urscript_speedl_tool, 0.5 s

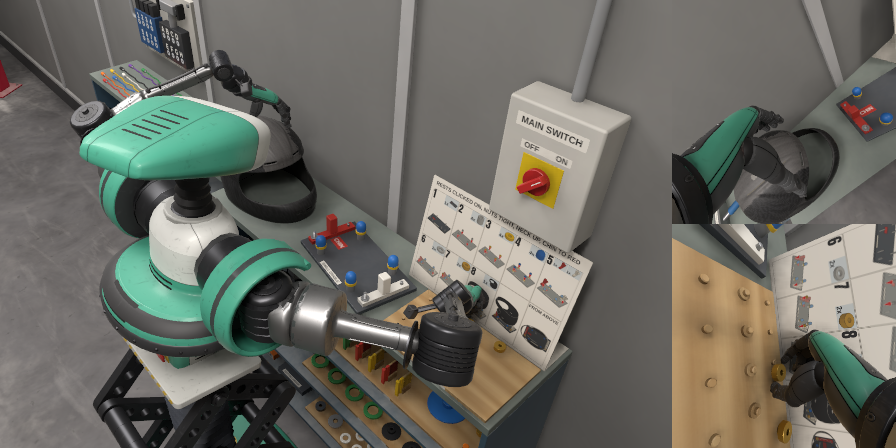R 317 1068 965, 43 90 -3, 7 0 100, 21, tips 15 22 124, 16 72 125, 6 44 74, -10 40 66, -21 39 60. L -185 784 1400, -1 100 0, -86 -1 -51, 96, tips 15 12 123, 21 -106 124, 4 -106 125, -13 -107 122, -28 -104 102. Base. Camera 1095, 0 62 78, 100 0 0

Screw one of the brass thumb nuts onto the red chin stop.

speedl(in_tool([0.001, 0.000, 0.001, 0.00, 0.00, 0.00]), a=5) # right
rq_move(219) # right
set_thumb([0.000, 0.010, 0.000]) # right
set_index([0.000, -0.008, 0.000]) # right
set_middle([0.000, 0.000, 0.000]) # right
set_ring([0.000, 0.000, 0.000]) # right
set_little([0.000, 0.000, 0.000]) # right
speedl(in_tool([0.000, 0.000, 0.000, 0.00, 0.00, 0.00]), a=5) # left
rq_move(0) # left
set_thumb([0.000, 0.000, 0.000]) # left
set_index([0.000, 0.000, 0.000]) # left
set_middle([0.000, 0.000, 0.000]) # left
set_ring([0.000, 0.000, 0.000]) # left
set_little([0.000, 0.000, 0.000]) # left
set_base([0.000, 0.000, 0.000])
